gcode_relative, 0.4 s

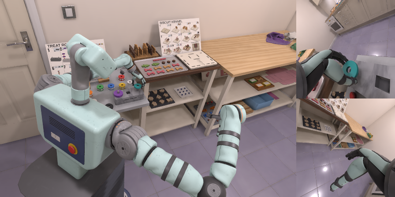R 430 -499 267, 0 0 -100, 100 0 0, 81, tips 13 -10 103, 18 89 104, 3 90 105. L 646 108 104, -3 -2 -100, -34 94 -1, 51, tips 13 -6 104, 20 -69 105, 5 -69 105. Base. Camera -288 -478 942, 67 35 -65, 52 -85 8

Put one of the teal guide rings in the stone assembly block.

T2 G91 G1 X0.6 Y-0.2 Z-28.0 A0.0 B0.0 C0.0 S36.6
T2 M100 (thumb) 0.0 2.0 0.0
